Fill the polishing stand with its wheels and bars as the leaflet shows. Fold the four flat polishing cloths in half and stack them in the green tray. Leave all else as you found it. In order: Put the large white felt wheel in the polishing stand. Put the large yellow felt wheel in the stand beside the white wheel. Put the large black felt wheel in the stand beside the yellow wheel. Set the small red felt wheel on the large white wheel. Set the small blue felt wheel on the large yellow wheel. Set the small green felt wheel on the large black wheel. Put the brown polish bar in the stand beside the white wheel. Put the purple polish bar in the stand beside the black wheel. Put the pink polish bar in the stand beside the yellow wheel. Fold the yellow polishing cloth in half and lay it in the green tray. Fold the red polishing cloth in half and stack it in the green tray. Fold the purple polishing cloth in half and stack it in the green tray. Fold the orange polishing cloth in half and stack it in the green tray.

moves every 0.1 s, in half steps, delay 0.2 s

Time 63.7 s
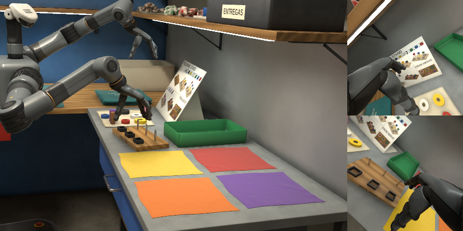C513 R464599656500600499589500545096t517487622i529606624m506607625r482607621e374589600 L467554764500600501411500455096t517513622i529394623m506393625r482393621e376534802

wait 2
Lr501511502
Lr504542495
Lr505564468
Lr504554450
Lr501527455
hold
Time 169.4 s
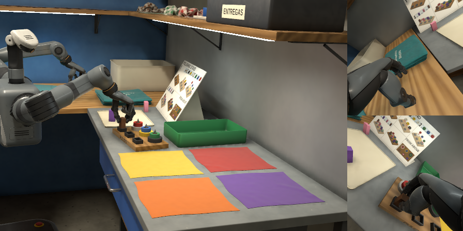C513 R451615704501600500589500545015t516531623i525562625m506562625r487542556e394581609 L374607850500600500413500451065t517494624i527413624m506412624r487460567e268573816

Rt501506498i500496499m500496498
Rt500499500i500501500m500501500r500499500
Rr500499500
Rt500499500i500502500m500502500
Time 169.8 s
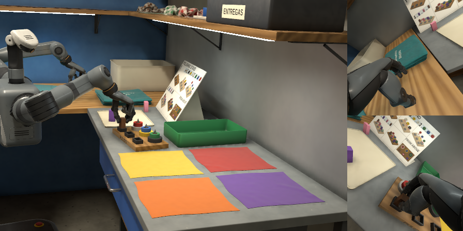C513 R451615704500600500589500545015t516531624i525563625m506562625r486543556e394581609 L374607850500600500413500451065t517494624i527413624m506412624r487460567e268573816

Rt500498500i500502500m500502500
Rt500496500i500504500m500504500
Rt500491500i501509500m500509500r500499504
Rt500490500i501510500m500510500r500498506
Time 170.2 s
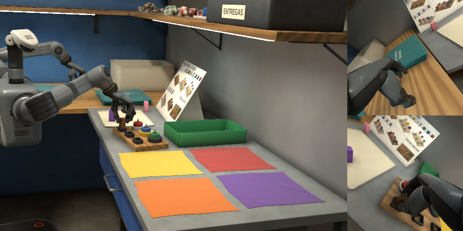C513 R451615704501600500589500545021t516528624i525565625m506565625r487542556e394581609 L374607850500600500413500451065t517494624i527413624m506412624r487460567e268573816

Rm500508500r500498506
Rt501496500r500499506
Rr500500505
hold
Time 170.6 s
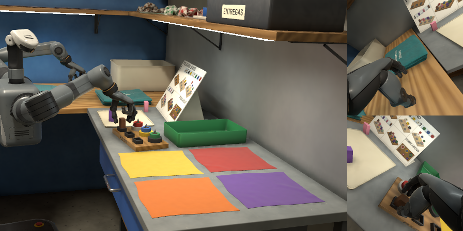C513 R451615704501600500589500545040t516518624i526575625m506575625r487540562e394581609 L374607850500600500413500451065t517494624i527413624m506412624r487460567e268573816

hold
hold
hold
R498482500
R498462504500498500500
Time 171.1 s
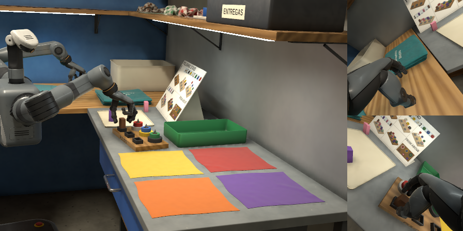C513 R451615704501600500589500545042t517517624i526575625m506576625r487540567e394581609 L374607850500600500413500451065t517494624i527413624m506412624r487460567e268573816

R494446517500490500500
R490442533500480502500
R487456545500474500500
R484476548500472500500
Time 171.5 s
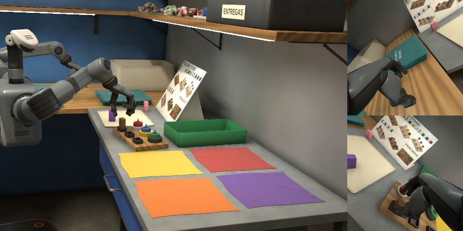C513 R450608706501600500588499548042t517517624i526575625m506576625r487540567e396579610 L374607850500600500413500451065t517494624i527413624m506412624r487460567e268573816

R484490550500470500500
R484496552500470500500
R484500552502470500500
R484500550502470500500
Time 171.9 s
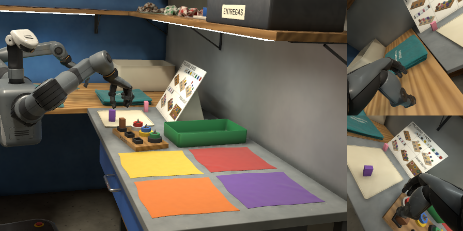C513 R447602716500600500576500565042t517517624i526575625m506576625r487540567e399573615 L374607850500600500413500451065t517494624i527413624m506412624r487460567e268573816

R486500551500468500500
R486500553500468500500e519478530
R484500552502470500500e520482533
R484500550502470500500
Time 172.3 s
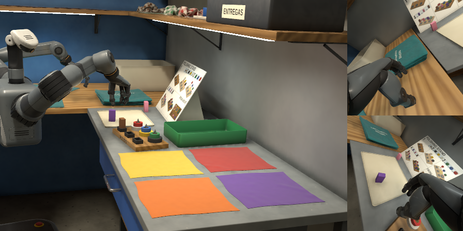C513 R443602729500600499556500583042t517517624i526575625m506576625r487540567e402567622 L374607850500600500413500451065t517494624i527413624m506412624r487460567e268573816

R484498550500470500500
R484500550500470500500
R484500552502470500500
R484500550502470500500
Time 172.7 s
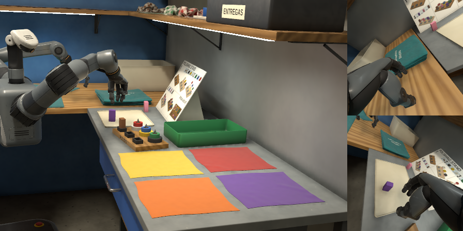C513 R439602740500600499536501593042t517517624i526575625m506576625r487540567e406562629 L374607850500600500413500451065t517494624i527413624m506412624r487460567e268573816

R484504550500470500500
R486508551500470500500
R486518547502472500500
R489528539502478500500
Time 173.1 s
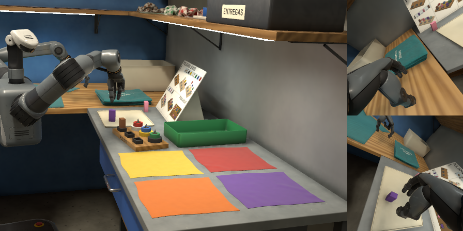C513 R435602751500600499514501599042t517517624i526575625m506576625r487540567e410558639 L374607850500600500413500451065t517494624i527413624m506412624r487460567e268573816

R493532523500486500500
R497530510
R500518502
hold
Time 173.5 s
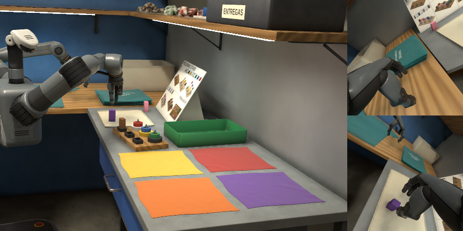C513 R433608758500600500499500600042t517517624i526575625m506576625r487540567e414557647 L374607850500600500413500451065t517494624i527413624m506412624r487460567e268573816

hold
hold
R500506498e504508497
R500514498
R500524498500498500500
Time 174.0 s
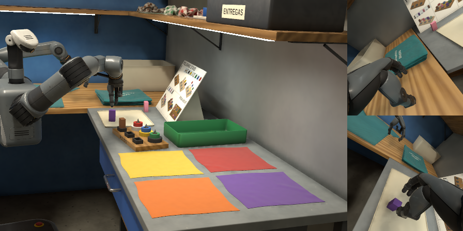C513 R433610758500600500499500600042t517517624i526575625m506576625r487540567e414557647 L374607850500600500413500451065t517494624i527413624m506412624r487460567e268573816

R498530500
R498532500
R500532498e496492502
R500524498e494490503
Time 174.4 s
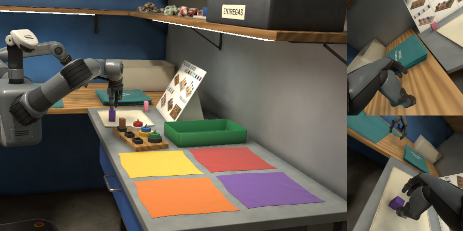C513 R433614758500600500499500600042t517517624i526575625m506576625r487540567e415559647 L374607850500600500413500451065t517494624i527413624m506412624r487460567e268573816

R500514498
hold
R500502500
hold
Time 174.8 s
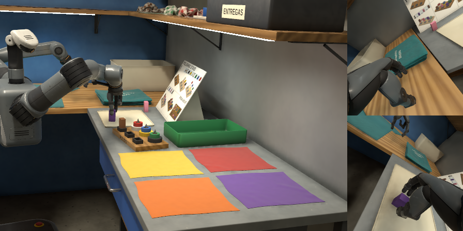C513 R433620758500600500498500600042t517517624i526575625m506576625r487540567e415558648 L374607850500600500413500451065t517494624i527413624m506412624r487460567e268573816

hold
Rt500504500i500497500m500497500
Rt500506500i499494500m500495500
Rm500495500
Rt500505500i499494500m500495500
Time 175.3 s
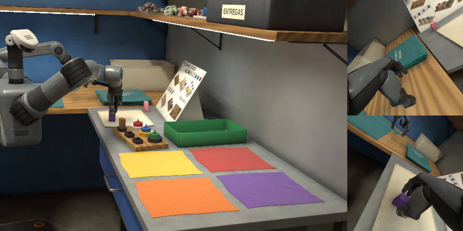C513 R433620758500600500499500600041t517518624i526575625m506575625r487540567e415558648 L374607850500600500413500451065t517494624i527413624m506412624r487460567e268573816

Rt500504500i499494500m500495500
Rt500504500i499494500m500495500
Rt500505500i499494500m500495500
Ri499494500m500495500
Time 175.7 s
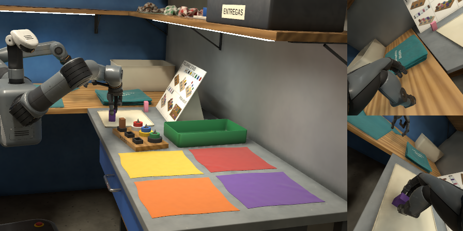C513 R433620758500600500499500600026t517525624i525566625m506568625r487540567e415558648 L374607850500600500413500451065t517494624i527413624m506412624r487460567e268573816

Rt500505500i499494500m500495500
Rt499500500i500498500m500495500
Rm500497500
Rt501508498i500495498m500498498r500500499
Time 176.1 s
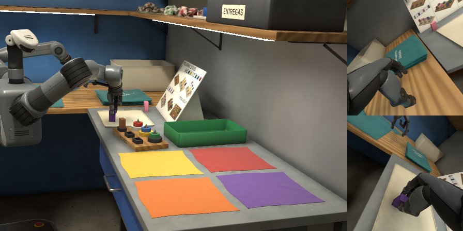C513 R433620758500600500499500600018t517528624i525561626m506563625r487540567e415558648 L374607850500600500413500451065t517494624i527413624m506412624r487460567e268573816

Rt502515496i499492497m500496497r500500497
Rt502519495i499490497m500494497
Rr500500497
Rr500500497
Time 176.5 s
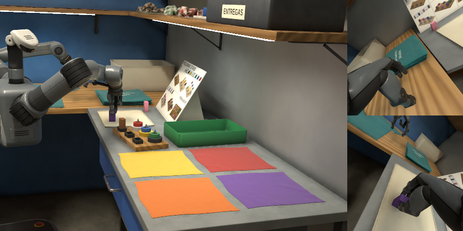C513 R433620758500600500499500600016t517529624i525560625m506562624r487540565e415558648 L374607850500600500413500451065t517494624i527413624m506412624r487460567e268573816

Rt502516495m500493497r500500497
Rr500500497
hold
R500496500r500501497
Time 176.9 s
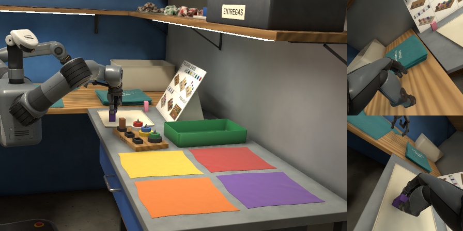C513 R433620758500600500499500600015t516529624i525560625m506562624r487540562e415558648 L374607850500600500413500451065t517494624i527413624m506412624r487460567e268573816

R500480500
R500460500
R498438498r500501499
R501420492
R507420479500506500500
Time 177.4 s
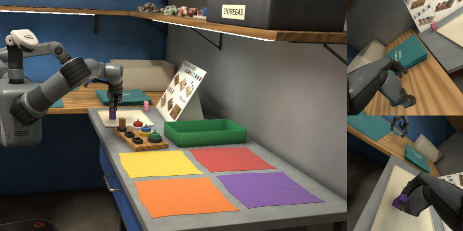C513 R433616758500600500499500600015t517530624i525560625m506562624r487541558e414558647 L374607850500600500413500451065t517494624i527413624m506412624r487460567e268573816

R512428463500514500500r500501499
R521448444500520500500
R527468429500524500500
R532486421500526500500
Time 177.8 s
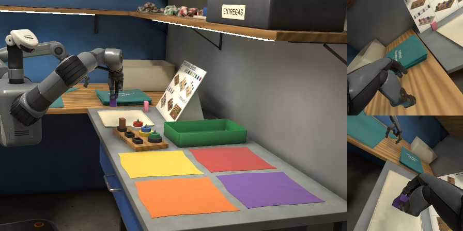C513 R435600753500600500504500600015t517530624i525560625m506562624r487542557e411556643 L374607850500600500413500451065t517494624i527413624m506412624r487460567e268573816

R532496419500528500500
R532502419500528500500
R532502419500528500500
R532500417498528500500
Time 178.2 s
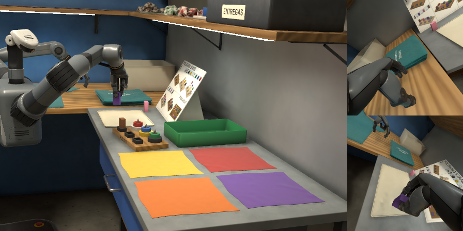C513 R441595737500600501523499597015t517530624i525560625m506562624r486542557e406561630 L374607850500600500413500451065t517494624i527413624m506412624r487460567e268573816

R532500419498528500500
R532500419498526502500
R532500419500526502500
R532500419500528500500
